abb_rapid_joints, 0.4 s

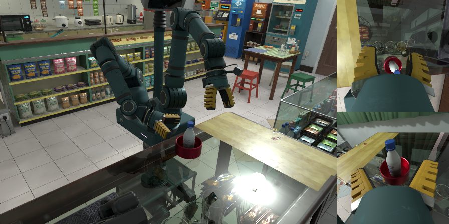R joints -38 58 23 96 79 40 45, 266 412 95, -49 85 -21, 87 50 0, 87. L joints 72 -28 8 117 -8 46 -159, 199 553 223, 18 43 -88, 98 -14 12, 62. Torso joints 161. Camera 862 1005 575, -61 -66 -44, -74 67 4
T_ROB_R: MoveAbsJ [-37.6,58.4,22.8,96.4,79.1,39.9,45.4], vmax, fine, tool0;
T_ROB_R: g_MoveTo 86.8;
T_ROB_L: MoveAbsJ [71.6,-28.5,7.5,116.6,-7.9,45.7,-158.8], vmax, fine, tool0;
T_ROB_L: g_MoveTo 61.6;
Set_torso [160.8];

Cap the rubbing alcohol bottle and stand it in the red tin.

T_ROB_R: MoveAbsJ [-38.9,50.6,17.8,98.0,70.1,42.3,57.1], vmax, fine, tool0;
T_ROB_R: g_MoveTo 87.2;
T_ROB_L: g_MoveTo 60.4;
